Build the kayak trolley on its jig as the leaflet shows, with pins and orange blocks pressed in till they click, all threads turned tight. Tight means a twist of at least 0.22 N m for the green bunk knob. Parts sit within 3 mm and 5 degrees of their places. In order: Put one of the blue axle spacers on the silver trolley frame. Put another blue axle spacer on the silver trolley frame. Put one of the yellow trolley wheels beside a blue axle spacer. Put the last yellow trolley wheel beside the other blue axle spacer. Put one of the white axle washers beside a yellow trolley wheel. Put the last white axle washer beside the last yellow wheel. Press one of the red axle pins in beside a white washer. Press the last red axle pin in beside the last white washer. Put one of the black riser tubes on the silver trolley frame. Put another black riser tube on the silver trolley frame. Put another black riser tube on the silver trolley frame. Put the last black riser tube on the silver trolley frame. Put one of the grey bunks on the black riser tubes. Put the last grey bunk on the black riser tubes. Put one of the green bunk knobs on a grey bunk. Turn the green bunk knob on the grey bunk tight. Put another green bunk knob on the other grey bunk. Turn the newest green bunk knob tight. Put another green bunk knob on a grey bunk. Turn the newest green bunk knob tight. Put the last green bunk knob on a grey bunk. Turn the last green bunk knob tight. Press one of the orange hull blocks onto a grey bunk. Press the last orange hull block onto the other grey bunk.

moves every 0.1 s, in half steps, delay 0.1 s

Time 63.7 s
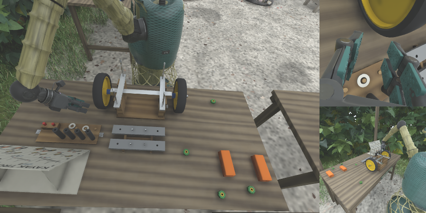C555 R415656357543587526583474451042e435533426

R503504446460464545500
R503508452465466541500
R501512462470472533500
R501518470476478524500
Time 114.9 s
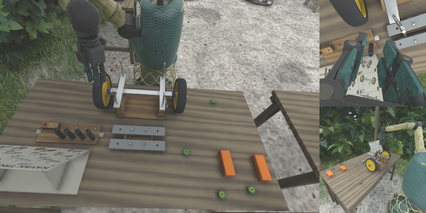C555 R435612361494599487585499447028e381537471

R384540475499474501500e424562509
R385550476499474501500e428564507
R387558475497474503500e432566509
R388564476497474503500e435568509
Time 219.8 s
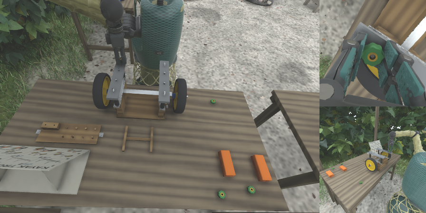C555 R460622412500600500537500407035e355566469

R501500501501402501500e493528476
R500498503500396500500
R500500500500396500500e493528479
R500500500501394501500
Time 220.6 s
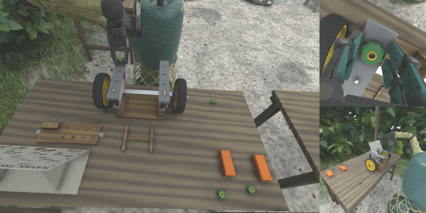C555 R460622412499600501595501532044e352578461

R503500500501394501500
R501500501500394500500e501522482
R500500500501396499500
R500500500503396500500
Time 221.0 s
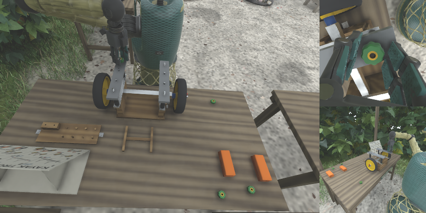C555 R460622412498600500533500594044e352583457

R501500499500394500500e499522484
R503500500500394500500
R500500500500396500500e497524486
R500500500500394500500
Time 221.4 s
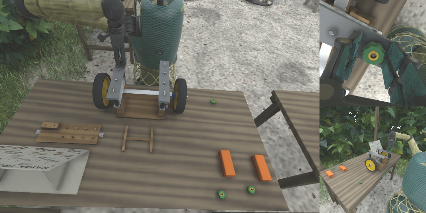C555 R460622412499600499456500590044e351587454

R501500501503394500500
R501500501503394500500e500522486
R503500500500396500500
R500500500500396500500
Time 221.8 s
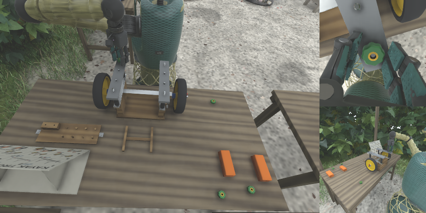C555 R461622412499600499405499531044e351592451

R501498501500394500500e500520489
R501500501501394499500
R500500500503398500500
R500500500500412500500e501520487
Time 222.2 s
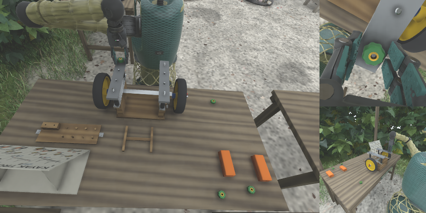C555 R460622412500600500407500463044e351595449

R503500500500438500478
R501500499500490500500
R500498500500540500500
R501500501500578500500
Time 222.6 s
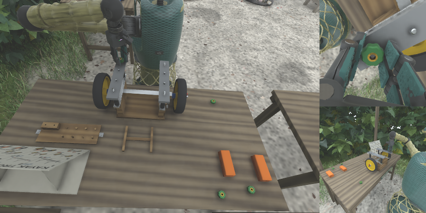C555 R461622412500600500417500444031e351597449

R501500501500598500500e499484510
R501500501499606501500
R501500501499608501500
R501500501499606501500e500482511
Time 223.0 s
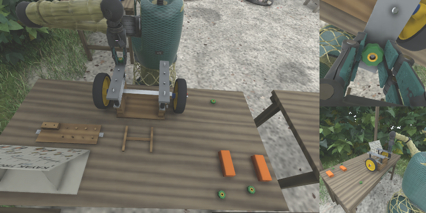C555 R460622412500600499400500507031e351592451

R501500501499606501500
R501500501499606501500
R504500501499606501500e503480508
R504500501499606501500
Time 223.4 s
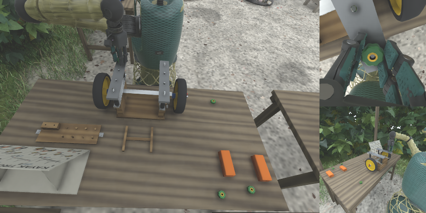C555 R460622412499600499435500576030e351588454

R503500500499604501500
R503500500499604501500e503478511
R503500500499606501500
R503500500499606501500e506478511
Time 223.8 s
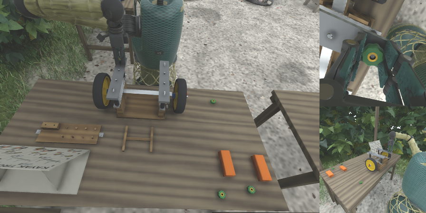C555 R460622412499600500509500600030e351584457

R504500499499606501500
R504500499499606501500e506476511
R504500499499606501500
R504500499499606501500e506476514
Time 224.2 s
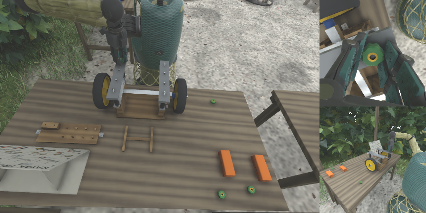C555 R460622412499600501584500555030e352579460

R504500499499606501500
R503500497499604501500e507474516
R503500497500604503500
R503500497500606503500e510470516
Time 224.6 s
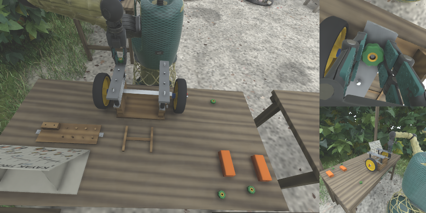C555 R460622412500600501599500489030e353574464

R503500497500606503500
R501500499500606503500e511468517
R501500499500602503500
R501500499500588503500e513470516
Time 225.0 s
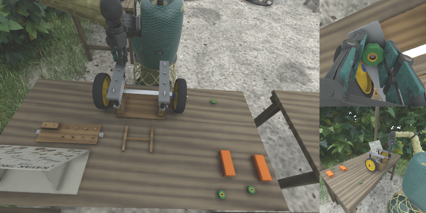C555 R461622412501600500554500416030e354568469

R501500499500568503500
R501500499500538503500
hold
R501500499501502501500
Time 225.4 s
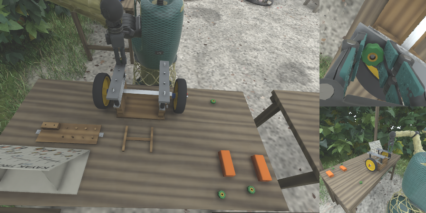C555 R461622412500600500525500403030e355565471

hold
R501500499501496501514
R501500499501472501500e497512489
R500498500501446501500
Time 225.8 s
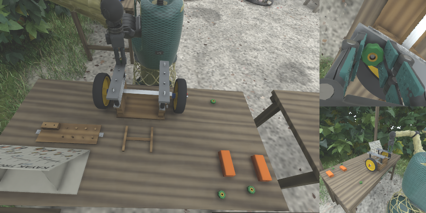C555 R461622412500600500527500404044e355566470

R500500500500420500500
R501500501500402500500e491528477
R501500501501396501500
R500500500503394500500e494530477
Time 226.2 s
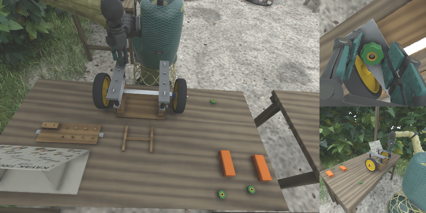C555 R461622412499600500579501439045e354571465

R500500500503396500500
R500500500500396500500e494528480
R501500501500394500500
R501500501501394499500
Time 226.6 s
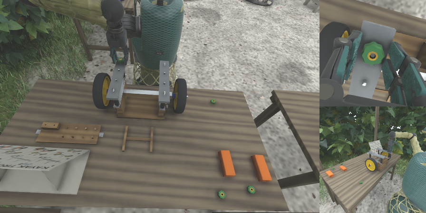C555 R460622412499600501599501513045e352577461

R501500499501394499500e499524482
R501500499500394500500
R500500500500396500500e499526482
R501500501500396500500
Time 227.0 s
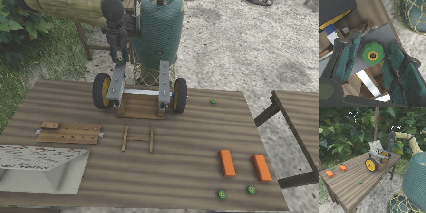C555 R460622412499600500559501580045e352582458

R501500501501394501500
R501500501501394501500e499520484
R501500501500394500500
R500500500501396499500
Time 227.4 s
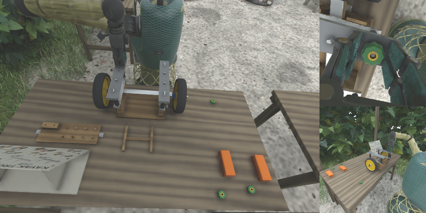C555 R461622412498600499474500597045e351586455

R500498500501396499500e499522487
R503500500500394500500
R501502499500394500500
R500500500501394501500e500522486
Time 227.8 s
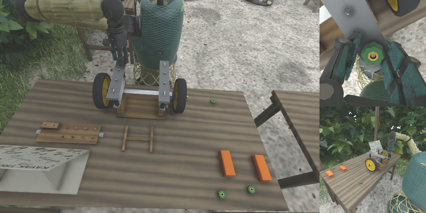C555 R461622412499600499418500558045e351590452

R501498501501396501500
R503500500501396499500
R500498500501394499500e499524487
R500500500500398500500
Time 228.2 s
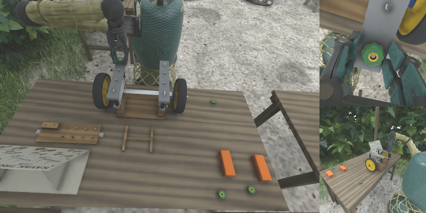C555 R461622412500600499402500482045e351595450

R501502499500414500500
R501500501500436500477
R501498501500488500500
R500500500500542500500e501496501
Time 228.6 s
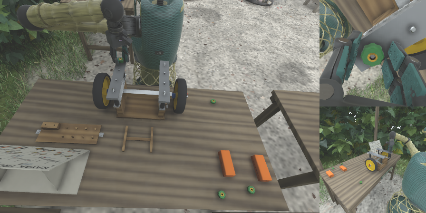C555 R461622412500600499426500433033e351597449

R501500501500578500500
R501500501500596500500
R501500501500604500500e501482510
R503500500500606500500
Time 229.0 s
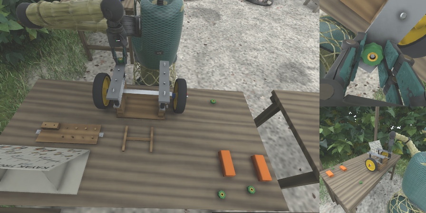C555 R460622412500600499401500486031e351594450

R503500500500606500500
R503500500499606501500e501482510
R503500500499606501500
R503500500499606501500
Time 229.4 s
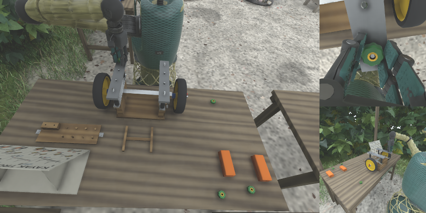C555 R460622412499600500421500562031e351590453

R503500500499606501500e503476511
R503500500499606501500
R503500500499604501500e504480510
R503500500499604501500
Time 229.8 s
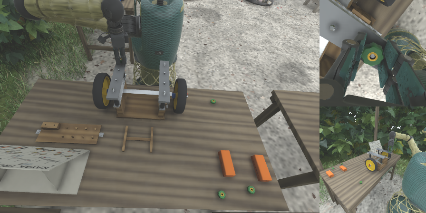C555 R460622412499600500490500599031e351585456

R503500500499606501500e503478511
R503500500499606501500
R503500500499606501500e504478513
R503500500499606501500
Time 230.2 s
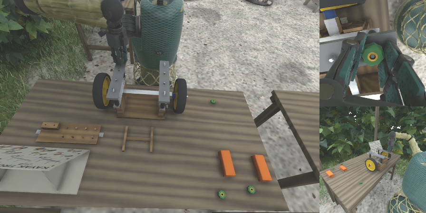C555 R460622412499600501571500570031e351581459

R503500500500606503500
R501500499500606503500e507474513
R501500499499604504500
R501500499499604504500e509472514
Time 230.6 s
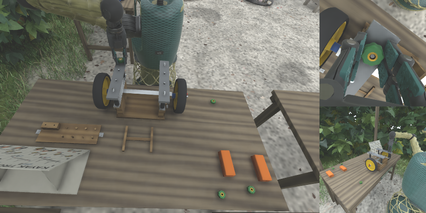C555 R460622412500600501600500499031e352576463

R501500499500606503500
R501500499500606503500e511468517
R501500499500606503500
R501500499500602503500e511468517
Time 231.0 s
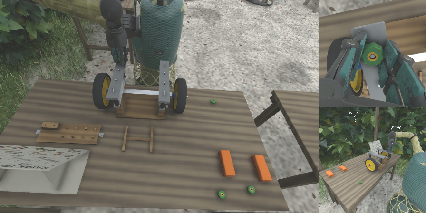C555 R460622412501600500569500427031e353570467

R501500499500588503500
R501500499500568503500
R501500499501538501500e510486504
R501500499501512501500
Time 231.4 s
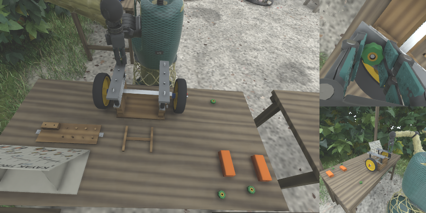C555 R460622412501600500526500404031e355565470

hold
hold
R500500500500500500500
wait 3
R500500500500500500500
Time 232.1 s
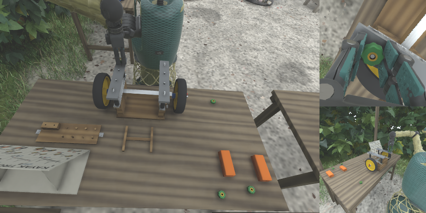C555 R460622412501600500524500403031e355566470

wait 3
R500500500501472501513
R501500499501442501500
R501500499501418501500e496522479
R501500501501404501500
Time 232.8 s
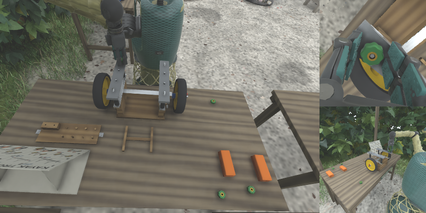C555 R460622412500600500558500419044e354568468

R501500501501396501500e493530476
R501500501501396499500
R500500500501396499500e494528480
R500500500500394500500
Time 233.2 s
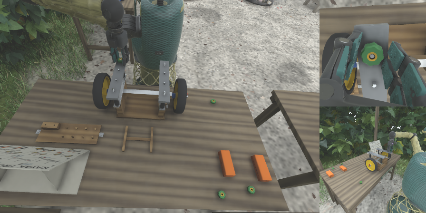C555 R460622412500600501599501483044e353574464

R503500500501394501500e497524477
R503500500501396501500
R501500499500394500500
R499500501500394500500e496524484
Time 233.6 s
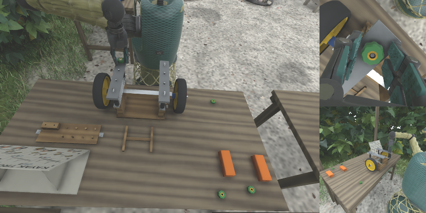C555 R461622412498600500581501559044e352579460

R501500501501394499500
R501500499503396500500e497524483
R500500500500396500500
R501500501500394500500
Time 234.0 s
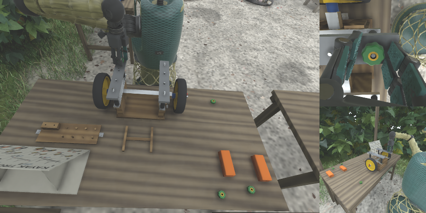C555 R460622412499600500514500599044e351584456

R501500501500394500500e499524484
R501500499500394500500
R501500499501396501500
R501498501501396501500e499518487
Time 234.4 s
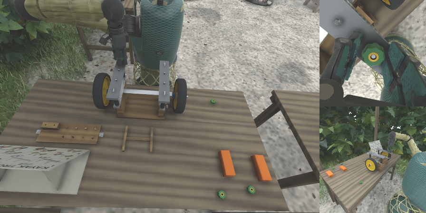C555 R460622412499600499439500579044e351588453

R501500501501396499500
R500502500501394499500
R500500500500394500500e500524486
R503498500500396500500
